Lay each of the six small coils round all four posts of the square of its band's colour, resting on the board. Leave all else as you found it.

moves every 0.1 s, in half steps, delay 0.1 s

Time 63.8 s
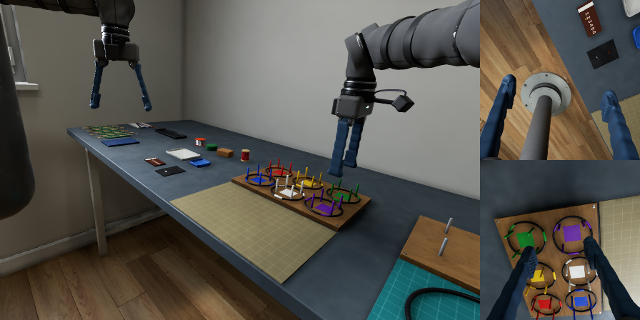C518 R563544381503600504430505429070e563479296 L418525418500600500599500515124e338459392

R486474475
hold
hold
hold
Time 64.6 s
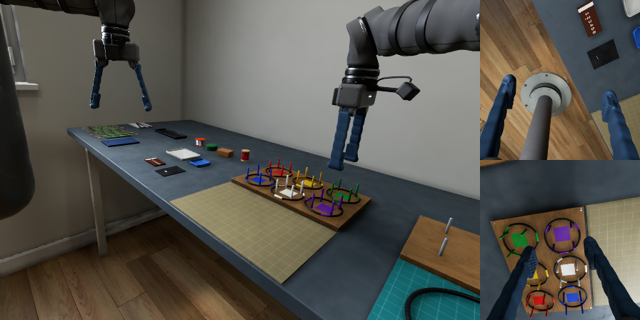C518 R561540377503600503430504429070e566477291 L418525418500600500599500515124e338459392

hold
hold
hold
hold
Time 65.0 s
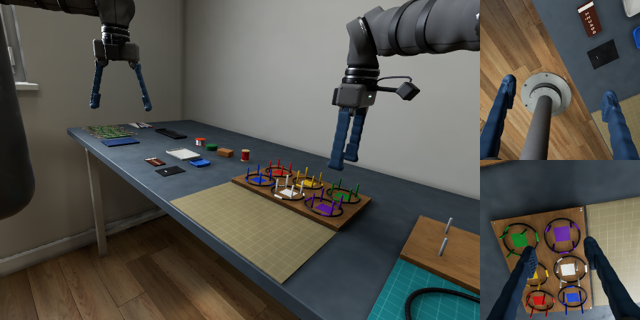C518 R561540377503600503430504429070e566477292 L418525418500600500599500515124e338459392

done
